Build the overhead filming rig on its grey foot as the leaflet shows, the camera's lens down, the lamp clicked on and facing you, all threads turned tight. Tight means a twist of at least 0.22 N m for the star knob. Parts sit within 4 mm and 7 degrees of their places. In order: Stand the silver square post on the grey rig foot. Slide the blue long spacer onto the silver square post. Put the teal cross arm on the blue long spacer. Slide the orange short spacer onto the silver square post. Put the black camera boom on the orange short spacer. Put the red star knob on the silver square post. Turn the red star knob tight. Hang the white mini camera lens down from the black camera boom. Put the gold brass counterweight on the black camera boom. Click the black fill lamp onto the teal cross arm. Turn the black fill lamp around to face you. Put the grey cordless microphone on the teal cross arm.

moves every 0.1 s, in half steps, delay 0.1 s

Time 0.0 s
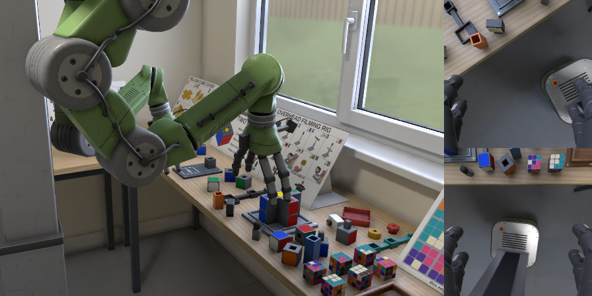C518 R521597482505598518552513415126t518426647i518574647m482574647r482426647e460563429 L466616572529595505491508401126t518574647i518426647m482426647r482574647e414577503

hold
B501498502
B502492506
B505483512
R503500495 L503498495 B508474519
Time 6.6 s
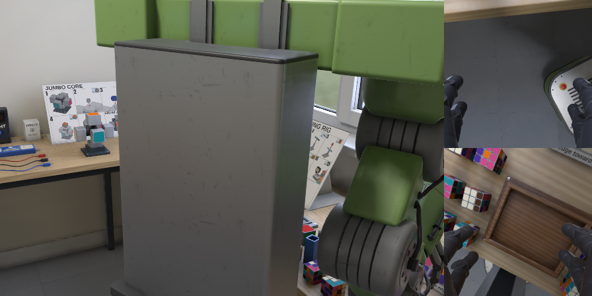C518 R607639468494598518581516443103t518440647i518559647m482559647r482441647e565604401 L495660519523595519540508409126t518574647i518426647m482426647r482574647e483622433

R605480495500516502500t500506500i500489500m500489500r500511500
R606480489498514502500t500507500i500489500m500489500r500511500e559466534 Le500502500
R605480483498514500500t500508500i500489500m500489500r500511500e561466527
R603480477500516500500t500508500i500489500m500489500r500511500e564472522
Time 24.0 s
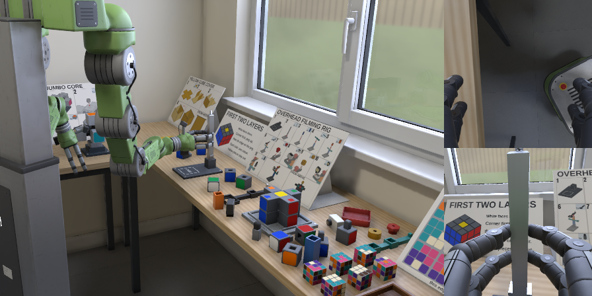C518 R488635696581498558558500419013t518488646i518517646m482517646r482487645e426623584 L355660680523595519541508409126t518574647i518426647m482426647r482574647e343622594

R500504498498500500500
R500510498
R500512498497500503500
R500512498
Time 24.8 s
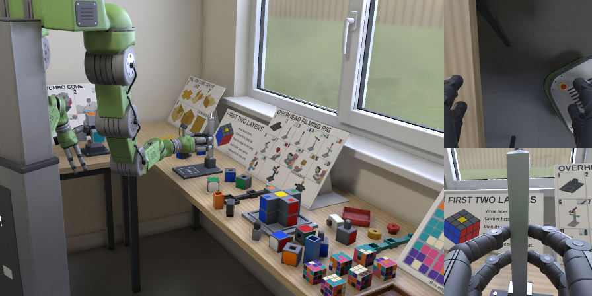C518 R488638696582500558558499418013t518488646i518517646m482517646r482487645e426623585 L355660680523596519541508409126t518574647i518426647m482426647r482574647e343622594

R499496496t500523489i500464479m500465480r500530484
R499494496t500508497i500486495m500487495r500511496
Rt500499500i500500501m500501500r500500501
R500494498t500499500i500501500m500501500r500499500
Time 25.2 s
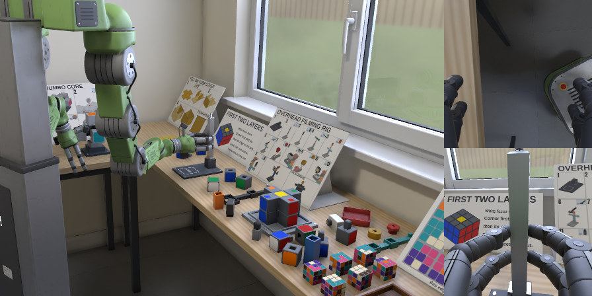C518 R488638696582501558558498418014t518487647i518517646m482517646r482486646e426623585 L355660680523596519541508409126t518574647i518426647m482426647r482574647e343622594

R498494498t500499499i500501499m500502499r500499499
R495496495t500499499i500501499m500502500r500499499
R484500483t500493499i500505499m500505500r500495499
R473502469502500500500t500486500i500512500m500511501r500488500
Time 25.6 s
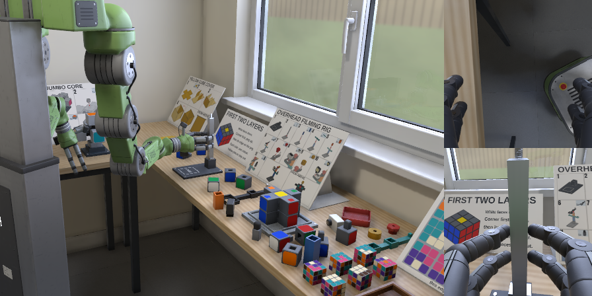C518 R488637696582501558558498418019t518485646i518520646m482520646r482484646e426623585 L355660680523595519541508409126t518574647i518426647m482426647r482574647e343622594

R469492454506500507500t500483500i500516500m500515500r500484500
R481478441512502516500t500484500i500516500m500516500r500483500
R508460435523508530500i500510500m500510500r500488500
R537446436534512544500i500504500m500504500
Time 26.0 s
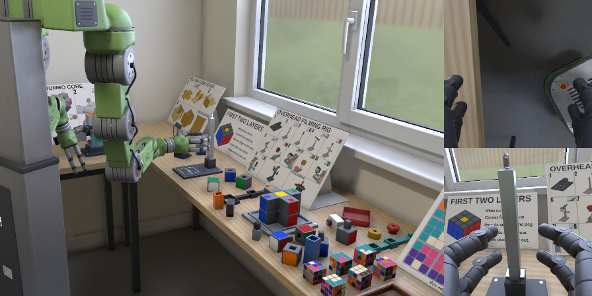C518 R483636687582503557557505418052t518467646i518534646m482534647r482469646e424625575 L355660680523595519541508409126t518574647i518426647m482426647r482574647e343622594

R554438441542514550500
R563438441542516552500
R564444439542520550500
R565452434541524548500
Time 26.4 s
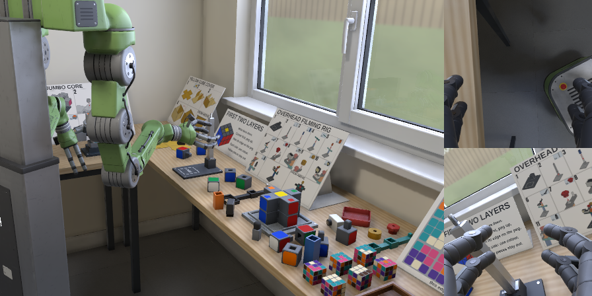C518 R493624674583517552540546421060t518462646i518539646m482538647r482462646e424625567 L355660680523595519541508409126t518574647i518426647m482426647r482574647e343622594

R566460430541526548500r500500501
R565468426541528548500
R565474424541530546500
R567482424541532544500
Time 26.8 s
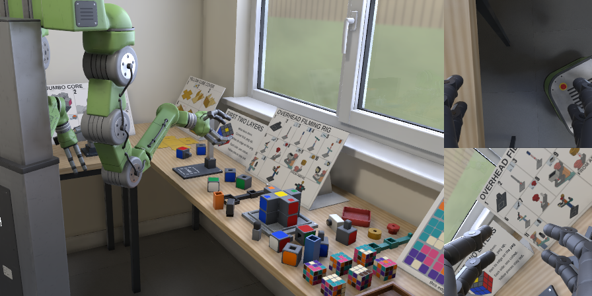C518 R507616659583533545505577436060t518462646i518539646m482538647r482462647e426624566 L355660680523595519541508409126t518574647i518426647m482426647r482574647e343622594

R567486422538534543500
R564490420538538543500
R564494420538540541500
R564498418537542539500
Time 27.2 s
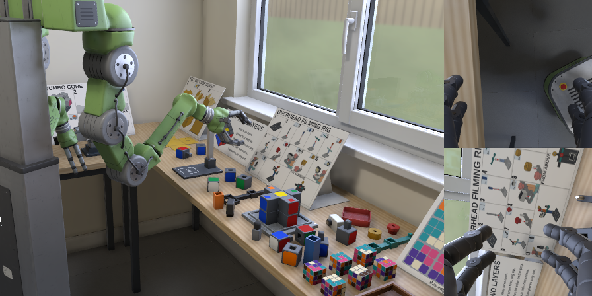C518 R521613643580547537465587465061t518462646i518539646m482538647r482462647e430622567 L355660680523595519541508409126t518574647i518426647m482426647r482574647e343622594

R561500417537544537500
R557504414535546535500
R552506413534548533500
R548510411534550533500
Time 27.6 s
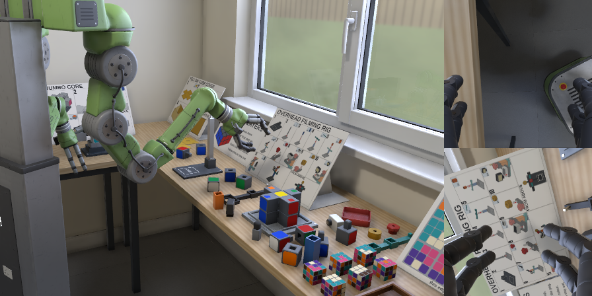C518 R534614625575560527436577505061t518462646i518539646m482538647r482462647e437620569 L355660680523595519541508409126t518574647i518426647m482426647r482574647e343622594

R545512408532552532500
R541514407531554530500
R536516406529556528500
R532516405528556526500
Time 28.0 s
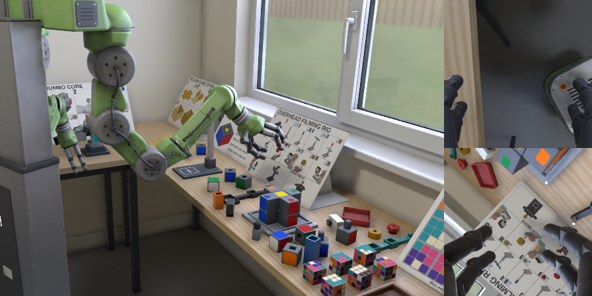C518 R544618605568572517431554548061t518462646i518539646m482538647r482462647e445618569 L355660680523595519541508409126t518574647i518426647m482426647r482574647e343622594

R528520406526558523500
R524522405525560521500
R521524403523560521500
R517526404523560519500
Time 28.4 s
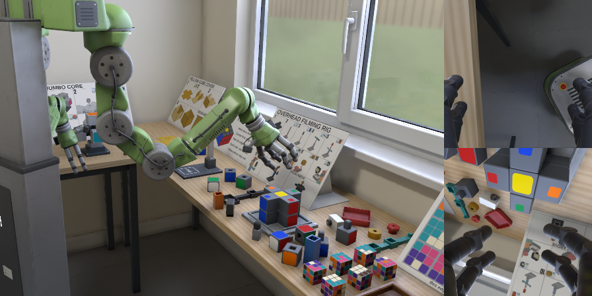C518 R551622585559581506452529583061t518462646i518539646m482538647r482462647e453616566 L355660680523595519541508409126t518574647i518426647m482426647r482574647e343622594

R514526405520562518500
R511528403518564516500
R511528403515566513500
R511528403513566511500
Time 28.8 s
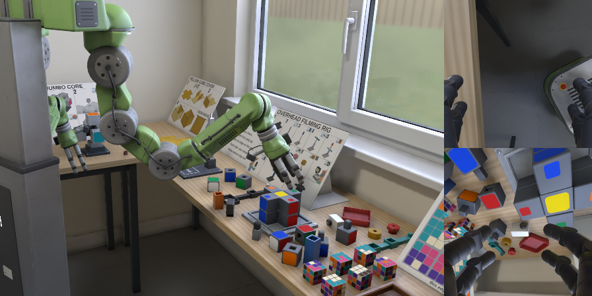C518 R554629564547588495491510599061t518462646i518539646m482538647r482462647e459613561 L355660680523595519541508409126t518574647i518426647m482426647r482574647e343622594

R511528403512566510500
R511526403510566508500
R510528406508566506500
R511526410505564505500
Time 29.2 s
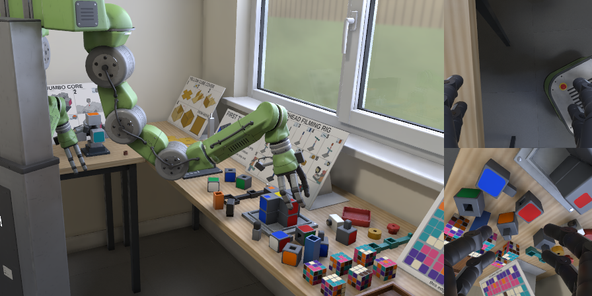C518 R557636543535592484539501592061t518462646i518539646m482538647r482462647e466611556 L355660680523595519541508409126t518574647i518426647m482426647r482574647e343622594

R509520428505552503500
R504512452502536500500
R501504475500518500500
hold
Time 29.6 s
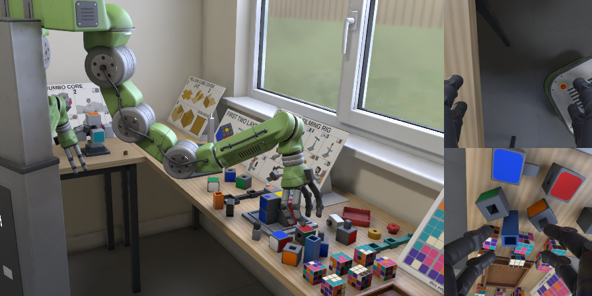C518 R558641527524594476571499570061t518462646i518539646m482538647r482462647e472608551 L355660679523595519541508409126t518574647i518426647m482426647r482574647e343622594

hold
R496498501
R498502498t500503501i500497501m500497500r500503500
R499518494t500508501i500492501m500495500r500505500
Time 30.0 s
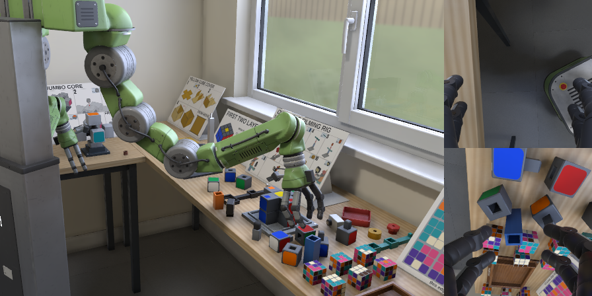C518 R559641526523594476573500569061t518462646i518539646m482538647r482462647e472608551 L355660680523596519541508409126t518574647i518426647m482426647r482574647e343622594

R499534488498500498500t500505500i500490500m500495500r500505500
R501546485t500506500i500495500m500495500r500505500
R501548485t500504500i500496500m500495500r500506500
R501540487t500501500m500499500r500502500
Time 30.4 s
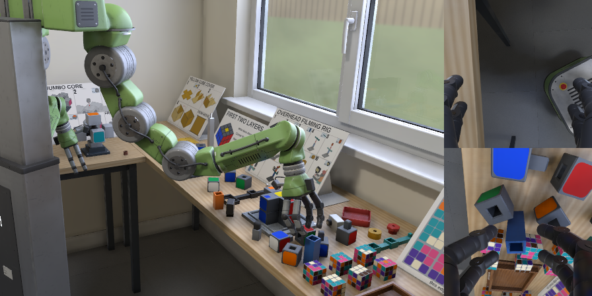C518 R559648524523594475573500569046t518469647i518530647m482533647r482467647e471609551 L355660679523596519541508409126t518574647i518426647m482426647r482574647e343622594

R502528491t500506498i500489498m500491498r500510498
R503514495t500501500i500499500m500497500r500502500
hold
hold
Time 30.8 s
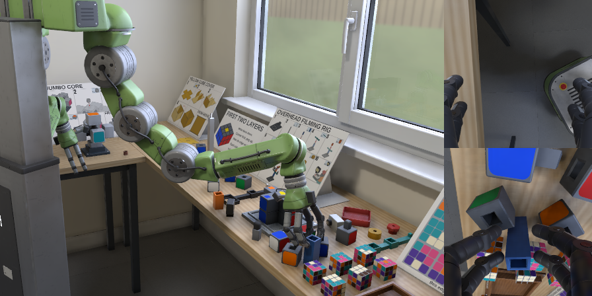C518 R560655522524594475573500569034t518474646i518524646m482526646r482475646e471610550 L355660679523595519541508409126t518574647i518426647m482426647r482574647e343622594

Ri500502500
hold
hold
R496498501
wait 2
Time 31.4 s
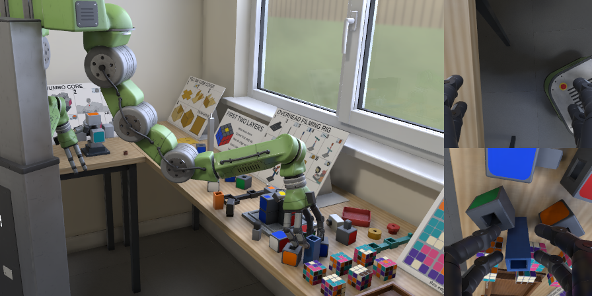C518 R560655522524594475573500569040t518472647i518528647m482528647r482472647e470611550 L355660679523596519541508409126t518574647i518426647m482426647r482574647e343622594

hold
R498498500500502500500t500506500i500494500m500495500r500506500
R500498498i500490500
R500498498500502500500t500506500i500495500m500495500r500506500
Rt500506500i500495500m500495500r500506500
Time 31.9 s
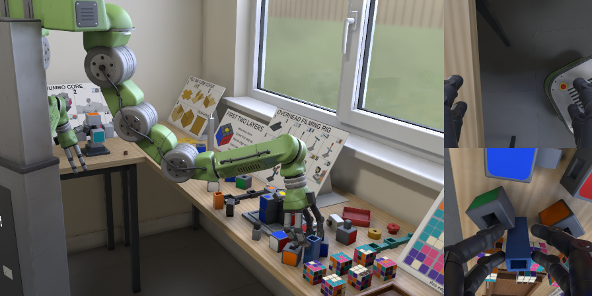C518 R560655522523594474573500568028t518477647i518522647m482524647r482477647e471610550 L355660679523596519541508409126t518574647i518426647m482426647r482574647e343622594

Ri500497500m500495500
Rt500502499i500496499m500496499r500505498
Rt500505497i500490496m500489496r500511495
Rt501500500i500499500m500495499r500504499
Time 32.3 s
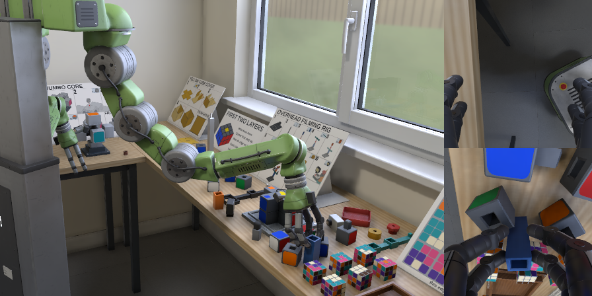C518 R560655522523594474574500568017t518483646i518516645m482522647r482480647e471610550 L355660679523596519541508409126t518574647i518426647m482426647r482574647e343622594

R498496500t500499501i500502501m500494500
R498488500r500504500
R498472500m500493499r500506499
R498454498m500493498
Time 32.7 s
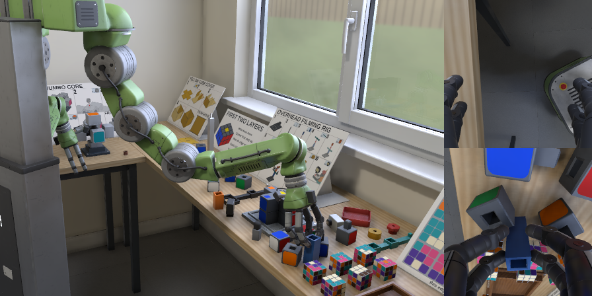C518 R560653522523594474574500568019t518482647i518517646m482521648r482478648e471610550 L355660679523596519541508409126t518574647i518426647m482426647r482574647e343622594

R496436501m500492498r500508498
R497424503
R494420512m500491497r500509497
R488424521r500510497
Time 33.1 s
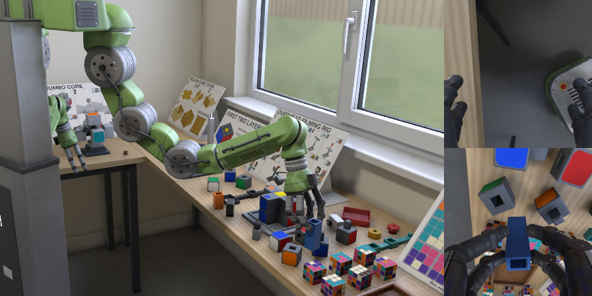C518 R560640522524594474574500568019t518482647i518517646m482521648r482479648e473607550 L355660679523596519541508409126t518574647i518426647m482426647r482574647e343622594

R483432535500496502500
R478438548500492502500m500490496r500511497
R470444566501486504500
R463450582503482503500m500489496r500512496
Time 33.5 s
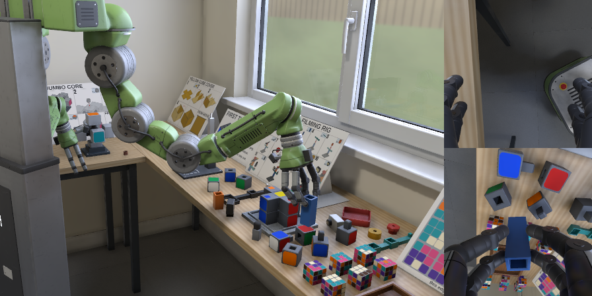C518 R556626531524594475571500571019t518482647i518517646m482520647r482479647e474604552 L355660679523596519541508409126t518574647i518426647m482426647r482574647e343622594

R459460593503478503500
R456466596501478506500m500488496r500513496
R456472598501478506500r500514496e465474535 Le500502500
R456476598503478503500m500487496e456466532 Le500504500
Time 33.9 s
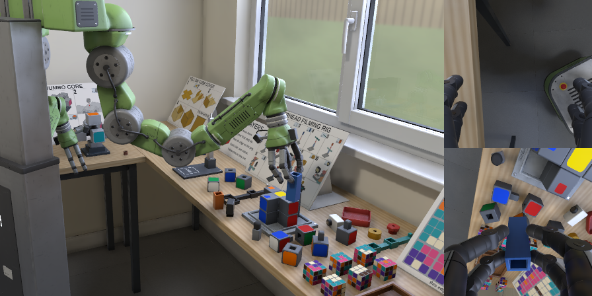C518 R548618550525595480559501581019t518482647i518517646m482520647r482479647e469602559 L355660680523596519541508409126t518574647i518426647m482426647r482574647e343622594

R454476598503478503500r500515495e453464529 Le500504500
R452476599503478503500e457462528 Le500504500
R454476598503476503500m500486495r500516495e459462526 Le500504502
R454478598503476503500m500485495
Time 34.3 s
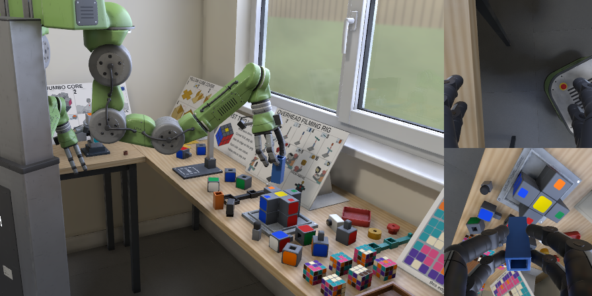C518 R538613571527595486545501589019t518482647i518517646m482520647r482479647e459595566 L355660680523596519541508409126t518574647i518426647m482426647r482574647e343623594

R454478598502478502500r500516494
R457476600502478502500m500484495r500517494
R456476598502478502500
R456476596500478502500
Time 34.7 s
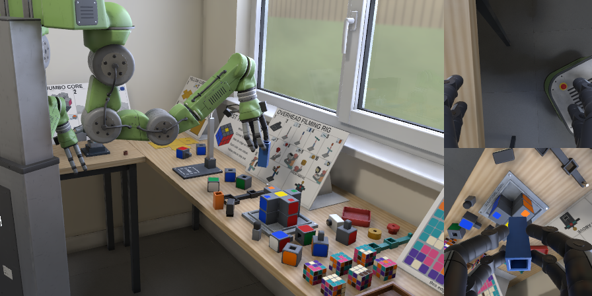C518 R529608593528596491530500596019t518482647i518517646m482520647r482480647e453590571 L355660680523596519541508409126t518574647i518426647m482426647r482574647e343623594

R454476598502478502500m500483494r500518493
R454476598502476502500m500482494
R456476596502476500500r500519493
R456476596502478500500
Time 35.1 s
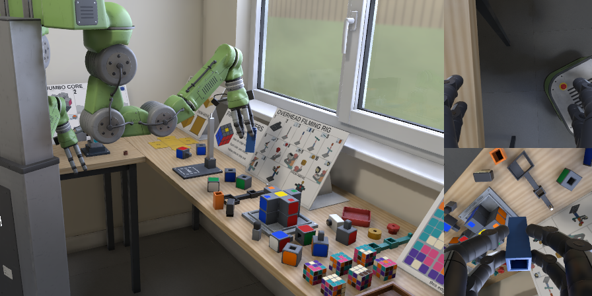C518 R520604614528596496513501599019t518482647i518517646m482521647r482480647e451586578 L355660680523596519541508409126t518574647i518426647m482426647r482574647e343623594

R456476596502478500500m500481493r500519493
R456476596502478500500m500480493r500520493
R456476596504478499500
R456476596503478497500r500520492
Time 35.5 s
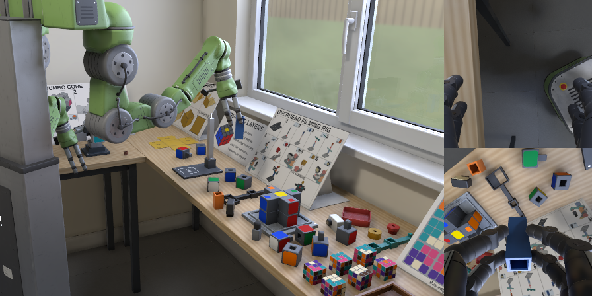C518 R511599635529596501497500600019t518482647i518517646m482521647r482480647e449582586 L355660680523596519541508409126t518574647i518426647m482426647r482574647e343623594

R456476596502478498500m500479492r500521492
R458474595502478498500
R458476595503478497500m500478492
R458476595503476497500r500522491
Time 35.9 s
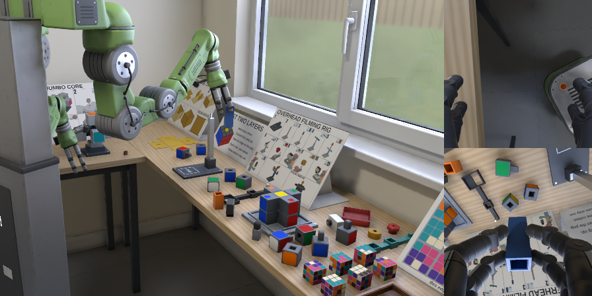C518 R502594657530595506481500598019t518482647i518517646m482521647r482480647e449577598 L355660680523596519541508409126t518574647i518426647m482426647r482574647e343623594

R456476596503476497500m500477491
R457476594503478495500
R457476594503478495500m500476491r500523491
R459478591501478496500
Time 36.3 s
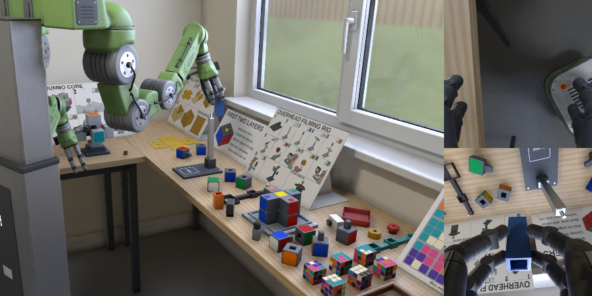C518 R493589678531594511465500594019t518482647i518517646m482520647r482480647e447573611 L355660680523596519541508409126t518574647i518426647m482426647r482574647e343623594

R463484582501480496500m500476490
R471496564503484495500m500475490r500524490
R486514536
R496524511r500525490
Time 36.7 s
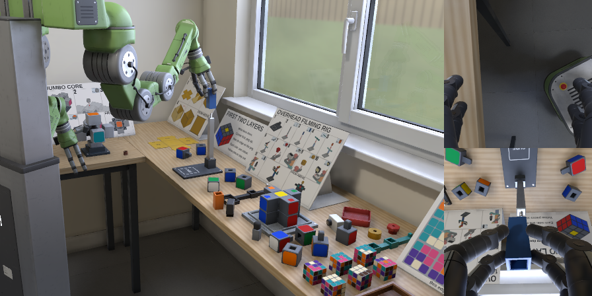C518 R485588694531594515453502588019t518482647i518517646m482520647r482480647e445569622 L355660680523596519541508409126t518574647i518426647m482426647r482574647e343623594

R500518498m500474489
R501506496
Rr500526489
Rm500473489
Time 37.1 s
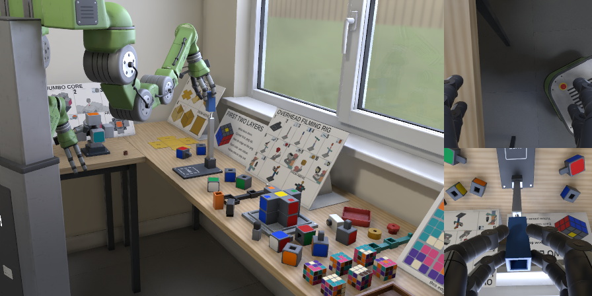C518 R485591695532593516453501588019t518482647i518517646m482520647r482480647e444572623 L355660680523595519541508409126t518574647i518426647m482426647r482574647e343623594

hold
Rm500473488r500527488
R501498496m500472488
hold
R501498496r500528488
Rm500471487
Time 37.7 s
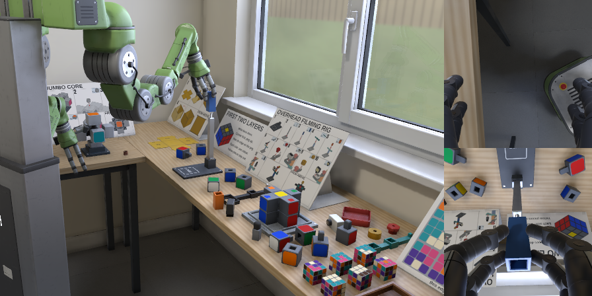C518 R486591695532593516453501588019t518482647i518517646m482520647r482480647e444572622 L355660680523595519541508409126t518574647i518426647m482426647r482574647e343623594

hold
Rr500529487
R502506498500498502500
R503518497m500470486
R503524497500498502500r500530487
R502524498500498502500r500530486
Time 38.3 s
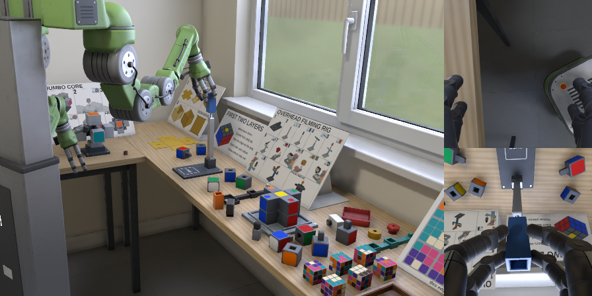C518 R486593695531594516452500588019t518482647i518517646m482520647r482480647e445574622 L355660680523595519541508409126t518574647i518426647m482426647r482574647e343623594

R501522496m500469486
R499520496r500531486
R500522498m500469485
R500530498m500468485
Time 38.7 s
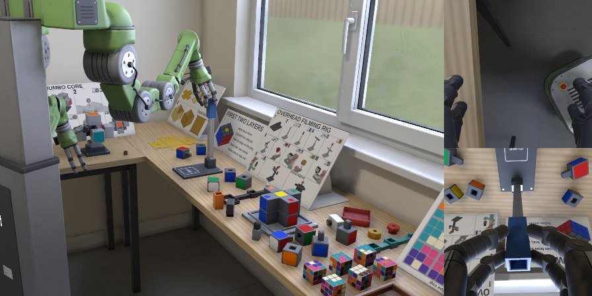C518 R486598695530594517452500588019t518482647i518517646m482520647r482480647e445577621 L355660680523595519541508409126t518574647i518426647m482426647r482574647e343623594

R500546498r500532485
R500562498
R500570498m500468484
R499572496m500467484
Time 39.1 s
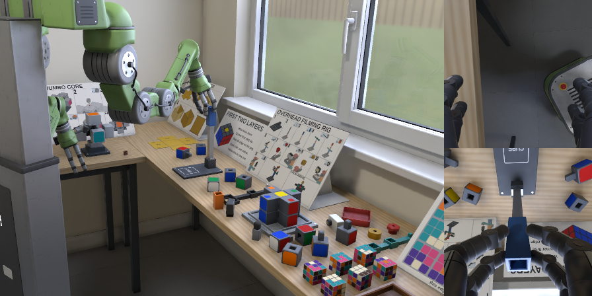C518 R486608695530594517452500588019t518482647i518517646m482520647r482480647e444584620 L355660680523595519541508409126t518574647i518426647m482426647r482574647e343623594

R499572496r500533484
R500572498
R500572498
R499572496m500466483r500534484
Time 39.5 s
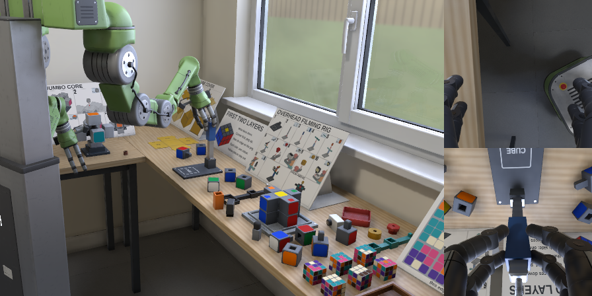C518 R486624695530594516452500588019t518482647i518517646m482520647r482480647e443592617 L355660680523595519541508409126t518574647i518426647m482426647r482574647e343623594

R499564496
R500552498r500534483
R500536498
R500522498m500465483r500535483
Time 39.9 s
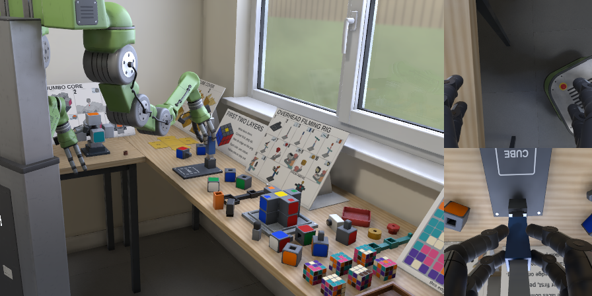C518 R486638695530594517452500588019t518482647i518517646m482520647r482480647e442598614 L355660680523595519541508409126t518574647i518426647m482426647r482574647e343623594

R500510498m500465482
Rr500535482
R499502496
Rm500464482r500536482
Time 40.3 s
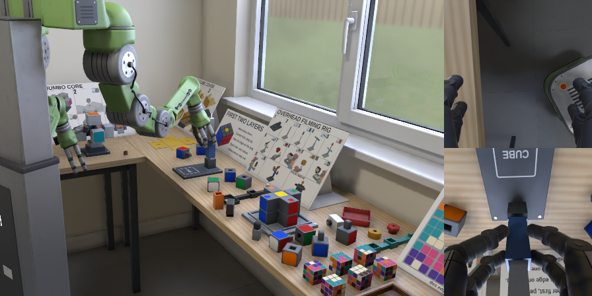C518 R486641695530594517452499588019t518482647i518517646m482520647r482480647e442599613 L355660680523595519541508409126t518574647i518426647m482426647r482574647e343623594

Rt500499500i500502500m500465482r500535482
Rt500493500i500507500m500471484r500529484
Rt500488500i500513500m500477487r500523487
Rt500485500i500515500m500484489r500516489
Rm500486491r500514491
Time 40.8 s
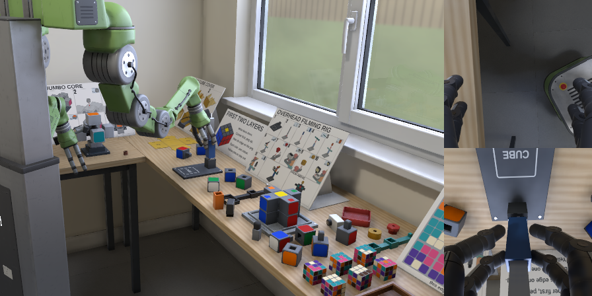C518 R486641695530594517452499587032t518475647i518524646m482520646r482480646e442599613 L355660680523595519541508409126t518574647i518426647m482426647r482574647e343623594

Rm500489493r500511493
Rm500491495r500509495
Rm500493497r500506497
Rm500496499r500504499
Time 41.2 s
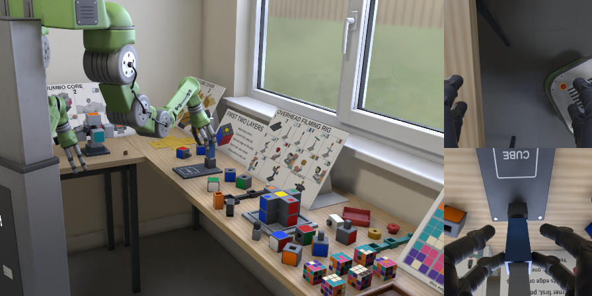C518 R486641695530594517452500588053t518465647i518534646m482521642r482479642e442599613 L355660680523595519541508409126t518574647i518426647m482426647r482574647e343623594

Rm500498500r500501500
Rm500501501r500499501
Rm500503502r500497502
Rm500506502r500495502
